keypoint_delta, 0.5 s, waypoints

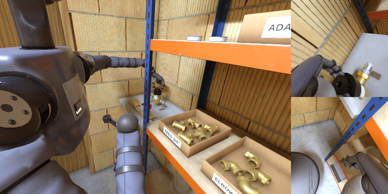R -70 472 403, -28 92 -26, 44 36 82, 96, tips 15 -12 123, 21 106 124, 4 106 125, -13 107 122, -28 104 102. L 114 370 1026, -1 100 0, -100 -1 0, 36, tips 16 -20 124, 24 -71 125, 6 -72 125, -10 -41 58, -21 -40 53. Base. Camera 1374, 1 40 92, 100 -3 0

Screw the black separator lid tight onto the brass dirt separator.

R500500500 L500499502530501531474500471t499482496i499510498m500508498r500499498l500499498 B500500500
